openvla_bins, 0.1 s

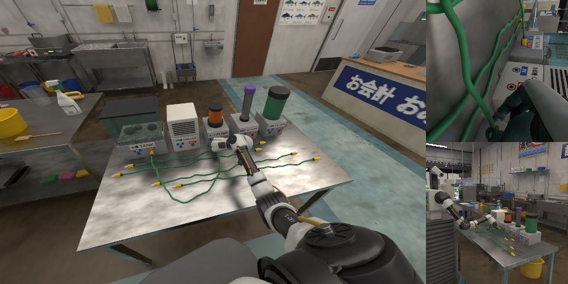R 13 28 864, -19 -4 98, -97 16 -19, 0, tips 15 37 124, 16 57 126, 6 44 67, -10 41 59, -21 40 54. Base. Head -24 42. Camera 659, 1 -72 -69

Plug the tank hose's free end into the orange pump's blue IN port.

128 127 128 128 128 128 0 129 130 127 129 126 127 128 128 127 128 128 127 128 128 128 128 128 128 128 128
